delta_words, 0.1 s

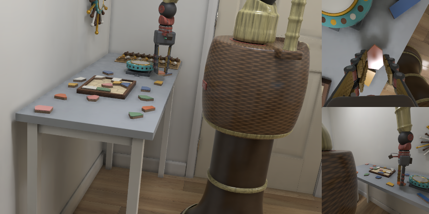R 42 400 1848, 0 100 0, 96 0 29, 35. Base. Camera 457, 3 30 95, 99 -10 0

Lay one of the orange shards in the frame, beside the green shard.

R left 21 up 3 near 28 ccw 16 close 3 B500500500
